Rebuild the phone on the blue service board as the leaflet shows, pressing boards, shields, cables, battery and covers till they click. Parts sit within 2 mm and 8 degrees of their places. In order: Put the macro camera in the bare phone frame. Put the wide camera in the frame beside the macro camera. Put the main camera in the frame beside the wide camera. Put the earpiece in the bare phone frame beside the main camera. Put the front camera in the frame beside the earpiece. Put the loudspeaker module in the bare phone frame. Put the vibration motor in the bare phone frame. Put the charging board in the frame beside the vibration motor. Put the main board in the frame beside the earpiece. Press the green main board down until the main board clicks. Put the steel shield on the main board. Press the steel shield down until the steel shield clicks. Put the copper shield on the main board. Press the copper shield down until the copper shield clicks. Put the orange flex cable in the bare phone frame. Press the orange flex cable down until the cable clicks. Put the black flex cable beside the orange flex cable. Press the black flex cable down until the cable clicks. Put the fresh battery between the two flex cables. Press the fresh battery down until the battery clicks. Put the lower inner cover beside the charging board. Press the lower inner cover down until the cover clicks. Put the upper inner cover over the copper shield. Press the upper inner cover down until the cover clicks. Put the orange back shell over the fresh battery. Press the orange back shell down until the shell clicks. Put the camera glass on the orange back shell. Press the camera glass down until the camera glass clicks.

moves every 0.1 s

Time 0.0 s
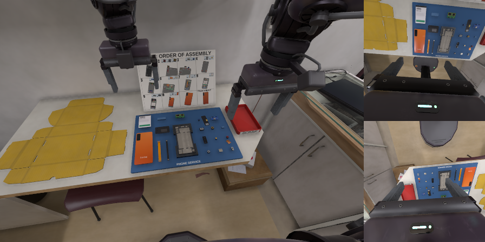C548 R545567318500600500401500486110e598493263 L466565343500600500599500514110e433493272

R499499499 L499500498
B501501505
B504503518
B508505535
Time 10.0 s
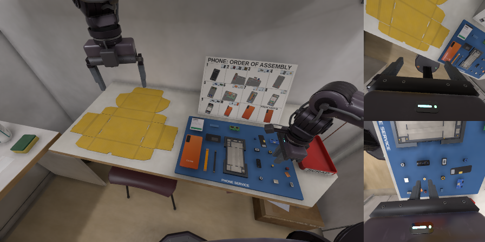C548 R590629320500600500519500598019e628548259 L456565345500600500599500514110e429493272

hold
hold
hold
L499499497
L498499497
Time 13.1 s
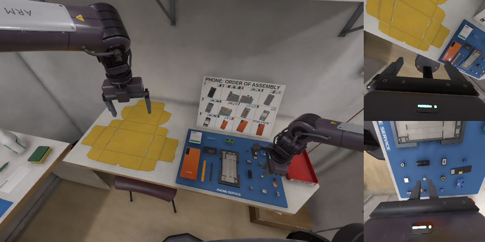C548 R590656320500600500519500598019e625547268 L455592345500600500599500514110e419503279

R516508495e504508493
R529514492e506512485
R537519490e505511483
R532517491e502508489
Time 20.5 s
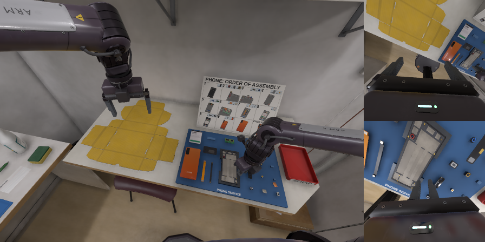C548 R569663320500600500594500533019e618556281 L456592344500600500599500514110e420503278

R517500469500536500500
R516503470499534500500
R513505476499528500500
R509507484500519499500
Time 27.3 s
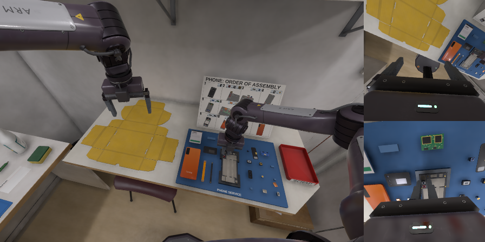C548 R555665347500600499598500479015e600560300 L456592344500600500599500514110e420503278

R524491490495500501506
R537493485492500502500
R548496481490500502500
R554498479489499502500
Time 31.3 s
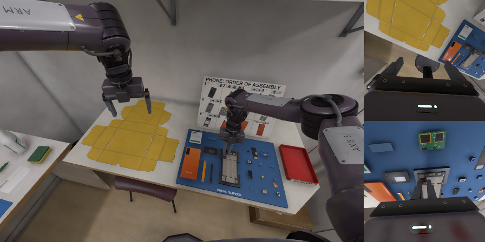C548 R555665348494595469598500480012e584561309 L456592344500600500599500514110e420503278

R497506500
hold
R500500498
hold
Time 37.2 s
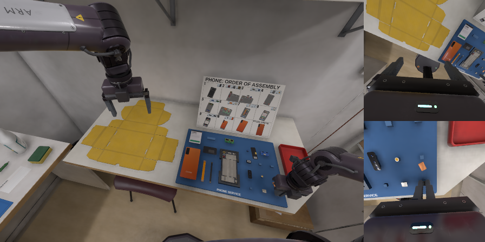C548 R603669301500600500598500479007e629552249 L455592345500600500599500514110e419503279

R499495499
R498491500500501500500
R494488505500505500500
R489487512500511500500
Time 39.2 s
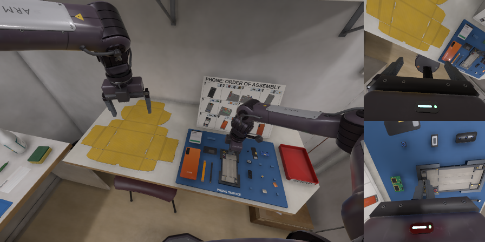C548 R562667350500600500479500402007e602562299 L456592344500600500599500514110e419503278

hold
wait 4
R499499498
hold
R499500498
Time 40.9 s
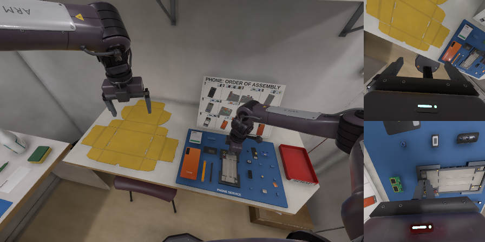C548 R562669350500600500480500402007e602562298 L456592344500600500599500514110e420503278

R499499499
hold
hold
R499497499
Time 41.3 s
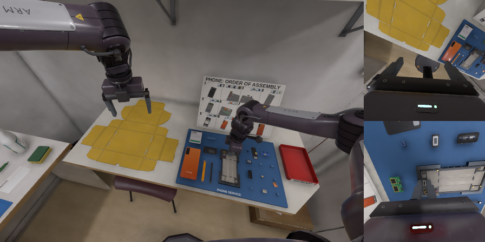C548 R562669350500600500480500402012e601562299 L456592344500600500599500514110e420503278

R499492498
R503489499
R509489500500501500500
R519491502500501500505e504493498
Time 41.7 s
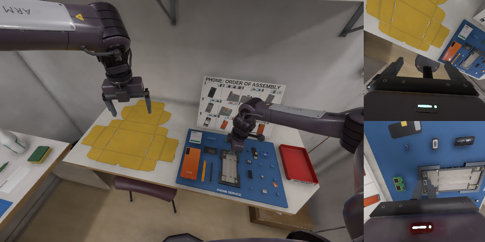C548 R564665350500600500479500402012e603561297 L456592344500600500599500514110e420503278

R531493503
R538497505
R540501504
R534504504
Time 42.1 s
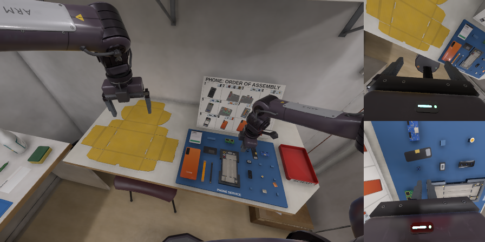C548 R579664353500600500479500402017e608559293 L456592344500600500599500514110e419503278

R522507502500500500500
R512506500
R504502500
hold
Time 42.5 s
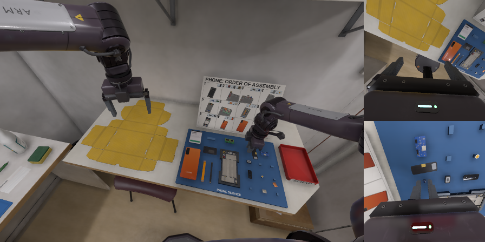C548 R586667354500600500479500402017e608560293 L455592344500600500599500514110e419503278

R499499498
hold
hold
hold
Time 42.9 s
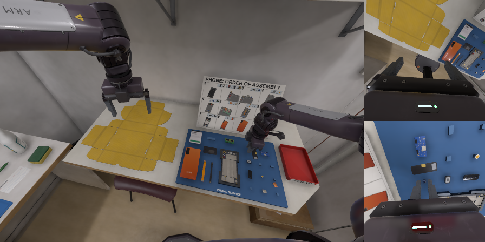C548 R586667354500600500479500402017e608560293 L455592344500600500599500514110e419503278

hold
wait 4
R499502499500499500500
R499505499500498500500
R500505499
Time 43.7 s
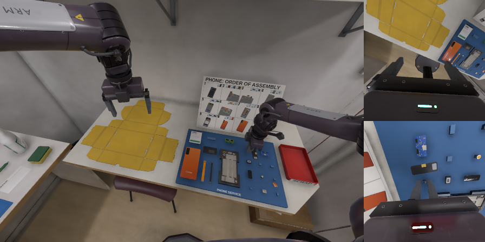C548 R586668354500600500480500402017e608560293 L455592344500600500599500514110e419503278

R500502499
R499500499
R499499499501500500490
hold
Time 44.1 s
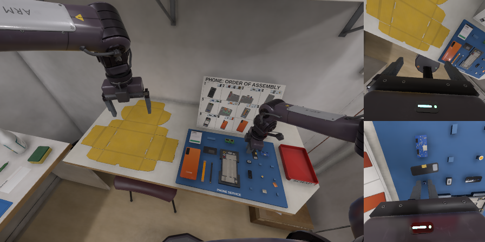C548 R586669354500600500481500402017e608561293 L455592344500600500599500514110e419503278

R499499498500500500500
hold
hold
hold
R499498499
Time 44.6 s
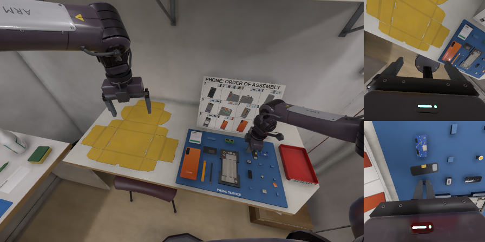C548 R586669354500600500481500402008e608561293 L455592344500600500599500514110e419503278

R499494499
R498490499
R492488497
R482488493
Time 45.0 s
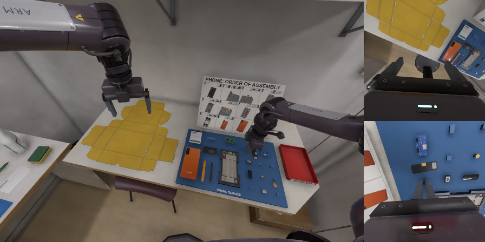C548 R585666353500600500481500402008e608560292 L455592344500600500599500514110e419503278

R466491490500501500500e494496507
R456496489
R462502490
R475505493
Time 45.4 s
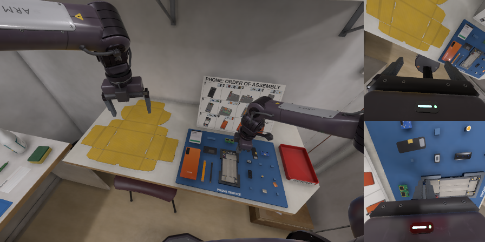C548 R570664350500600500480500402008e606559295 L455592344500600500599500514110e420503278

R489507495
R497507498
R500504499
hold
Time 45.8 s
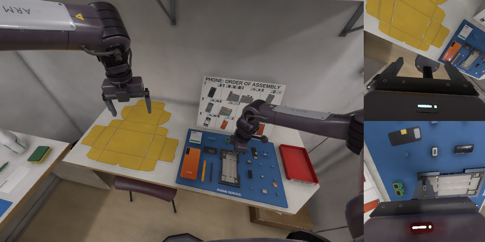C548 R567667349500600500480500402008e604560296 L456592344500600500599500514110e420503278

hold
hold
hold
hold
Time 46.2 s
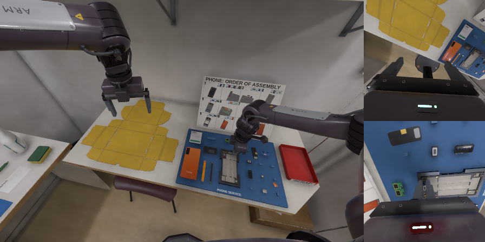C548 R567667349500600500480500402008e605560296 L456592344500600500599500514110e420503278

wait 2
R499500499
R499502498
R499503498
hold
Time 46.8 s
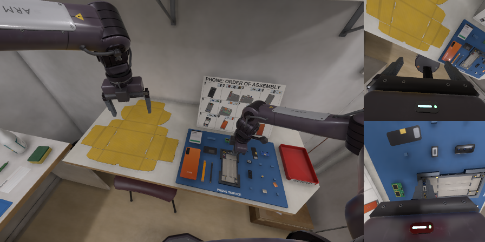C548 R567668349500600500480500402008e604561296 L456592344500600500599500514110e420503278

hold
R500499499500501500500
hold
R499499498500500500505
hold
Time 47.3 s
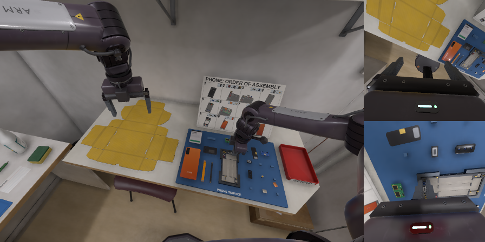C548 R567668349500600500479500402008e604561296 L456592344500600500599500514110e420503278

hold
hold
hold
hold
R500498499
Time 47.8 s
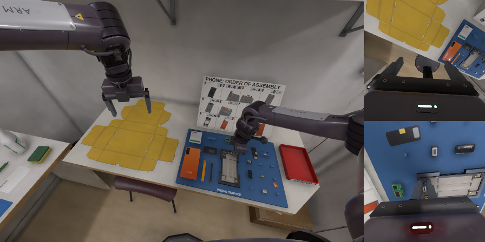C548 R567668349500600500479500402013e604561296 L456592344500600500599500514110e420503278

R500494499
R499490499501499500500
R501489498501495500500
R503490496500489500517
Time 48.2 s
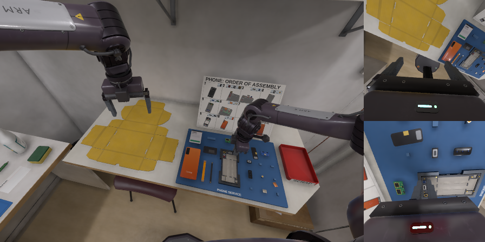C548 R567665348500600501485501401013e606560295 L456592344500600500599500514110e420503278

R506492493500480500500
R510495491500471499500
R512497489500465499500
R512498489500463500500e505492496
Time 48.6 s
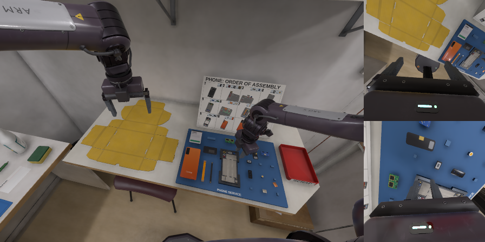C548 R572663345500600500530500405030e609557292 L456592344500600500599500514110e420503278

R513499488500462500500
R513499489500462500500
R512499489500462500500
R513500489500462500500
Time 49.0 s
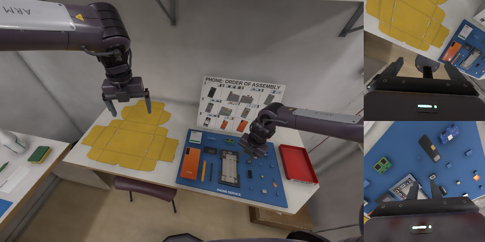C548 R578663340500600500578500437030e613554288 L456592344500600500599500514110e419503278

R512501489500464500500
R510503490500468500500
R508505493501476500500e501496499
R504507495501485500500e498498503
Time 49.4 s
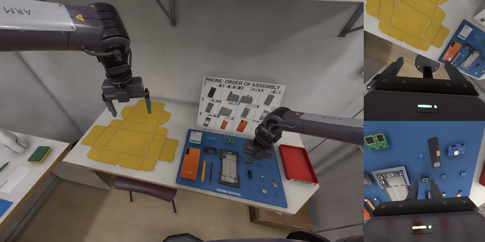C548 R582666337500600501597501475030e615553285 L455592344500600500599500514110e419503278

R501505497500493500500e497500504
Re498502502
hold
hold
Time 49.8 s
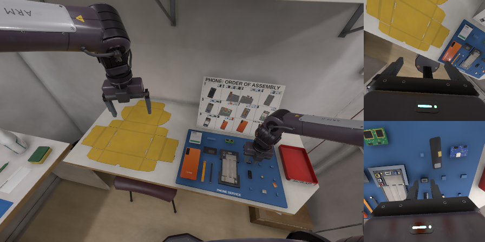C548 R583667337499600500598501479030e615554285 L455593344500600500599500514110e419503278

hold
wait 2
R499502499500499499500
R499505499
R499504499
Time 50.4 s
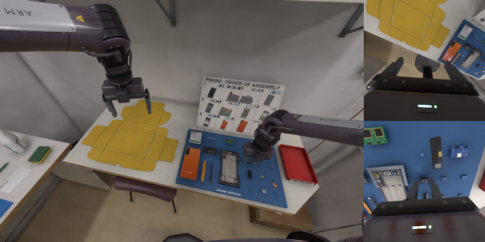C548 R583669337500600500598500480030e615554286 L455592344500600500599500514110e419503278

R500502499500500500488
R500501499
hold
hold
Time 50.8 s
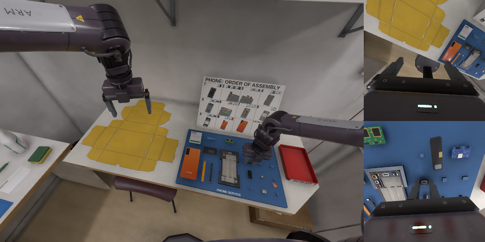C548 R583670337500600500598500480022e614555287 L455592344500600500599500514110e419503278

R499498499
R499494499
R498490498500501500500
R495488496500506500500
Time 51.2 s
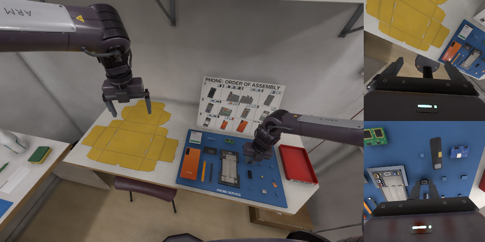C548 R582668337500600500598500479021e615554286 L455592344500600500599500514110e419503278

R491488494500512500500
R483490490500520500500
R476493486500528500500
R471496484500534500500
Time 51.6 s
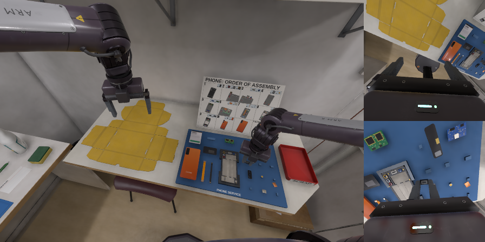C548 R576664333500600500587500451021e616554285 L455592344500600500599500514110e419503278

R469498483500537500500
R468499483500538500500e491505511
R468499482500539500500e490505512
R468499482500539500500e490506512
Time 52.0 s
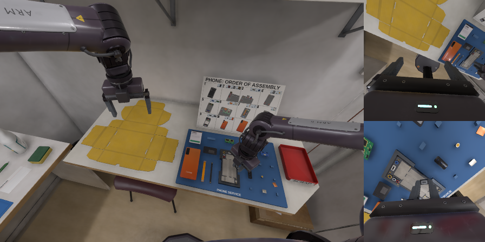C548 R562663326500600500546500411021e614556288 L455592344500600500599500514110e419503278

R469500482500538500500e490507512
R471501484500536500500e488508513
R473502485500532500500e487509513
R480504489500524500500
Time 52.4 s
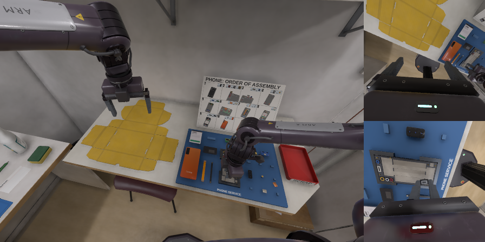C548 R550663319500600500494500400021e609559293 L456592344500600500599500514110e420503278

R488507492500516500500
R494507496500508500500
R498506498
R500504499
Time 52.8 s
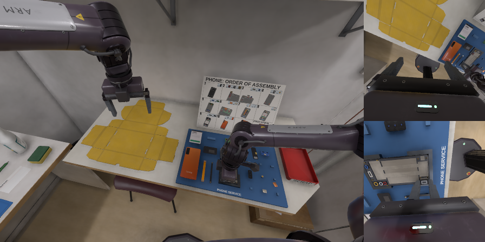C548 R546667317500600500479500402021e607561294 L456592344500600500599500514110e420503278

R500501499
hold
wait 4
R499500499
R499501499
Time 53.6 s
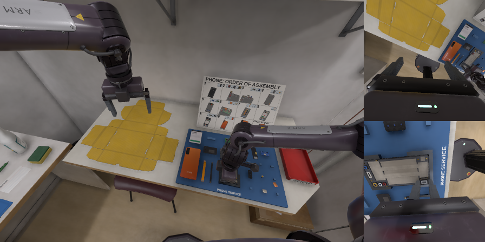C548 R546667317500600500480500402021e607562294 L456592344500600500599500514110e420503278

R500502499
R500503499500500501500
hold
hold
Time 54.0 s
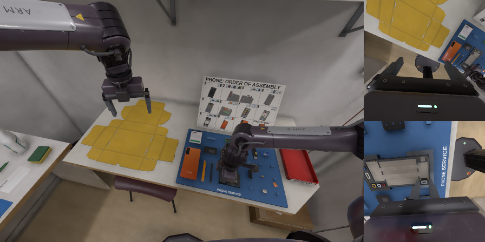C548 R546668317499600500479500402021e607562294 L456592344500600500599500514110e420503278

hold
R499499498500500499510
R499499498500500499505
R499499499500500500500
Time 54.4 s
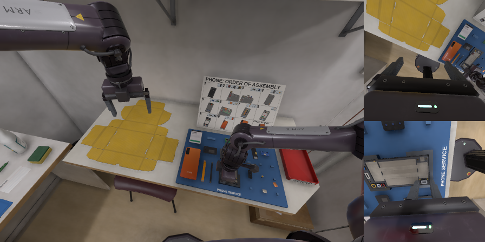C548 R546668317500600500480500402031e607562294 L456592344500600500599500514110e420503278

hold
R500497499
R500493499
R502490499500503500500
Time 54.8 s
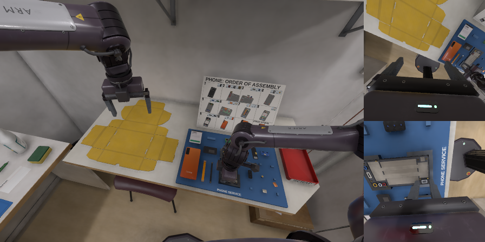C548 R547667317500600500479500402026e607562294 L456592344500600500599500514110e420503278

R507489499500508500500
R515491499500516500491
R525494500500525500500
R533496500500532500500
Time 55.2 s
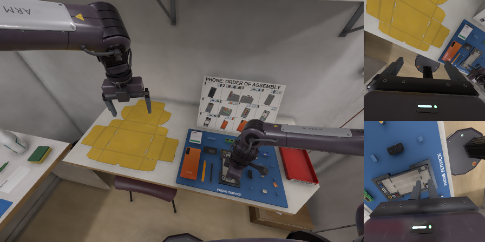C548 R555663317500600500451500413017e613560288 L456592344500600500599500514110e420503278

R537498501500536500500e518494477
R539499500500537500500e517493476
R539499500500538500500e514494477
R538499501500538499500
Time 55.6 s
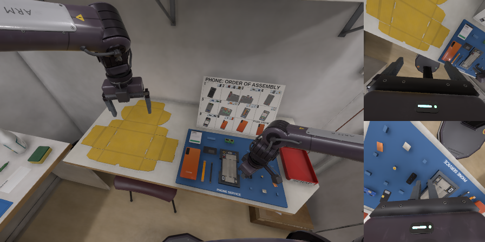C548 R573664318499600500411499454017e620558277 L455592345500600500599500514110e419503278

R538499501500538499500
R537501500500537500500
R534502500500534500500
R528505500500527500500
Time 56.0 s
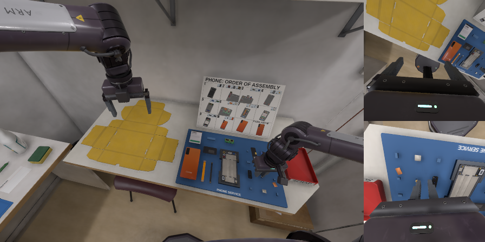C548 R587664319500600500400500502017e625556268 L455592345500600500599500514110e419503278

R519508500500519500500
R510507500500511499500
R503503499
hold
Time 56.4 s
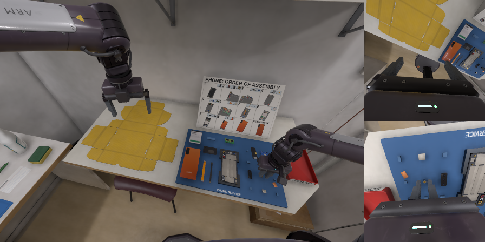C548 R593667319500600500402500521017e625556266 L455592345500600500599500514110e419503278

hold
hold
hold
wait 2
R499502499501500500500
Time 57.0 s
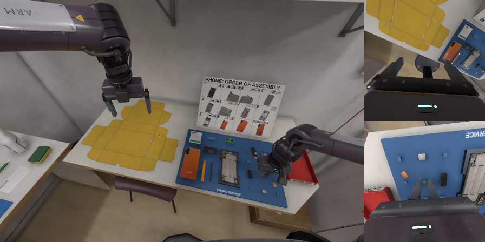C548 R593667319500600500402500521017e625556266 L455592345500600500599500514110e419503278

R499504499
R499504499
R499503499
hold
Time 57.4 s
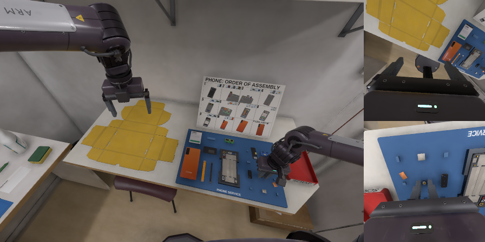C548 R593669319500600500402500521017e625557267 L455592345500600500599500514110e419503278

hold
R499499499500500500490
hold
hold
hold
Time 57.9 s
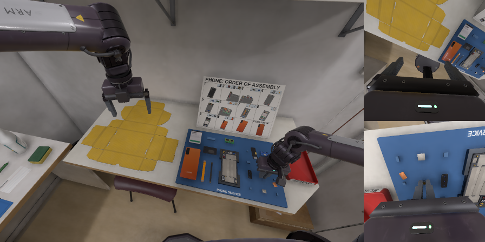C548 R593670319500600500402500521008e625557267 L455592345500600500599500514110e419503278

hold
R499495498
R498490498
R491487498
